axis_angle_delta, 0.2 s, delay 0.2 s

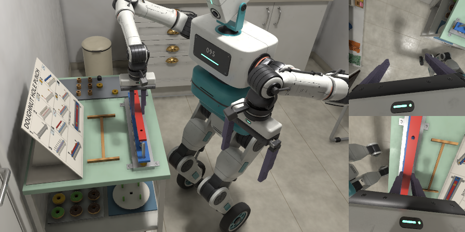R 430 -81 115, 0 0 -100, 90 -44 0, 27. L 430 449 300, 0 0 -100, 0 -100 0, 128. Base. Camera 998 816 972, -50 -59 -64, -79 61 6

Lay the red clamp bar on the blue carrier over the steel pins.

right position: 0.0 0.0 -0.2; rotation: 0.54 -0.83 -0.14 0.1; gripper: 1.6
left position: 0.0 0.0 0.0
base: 0.0 0.0 0.0
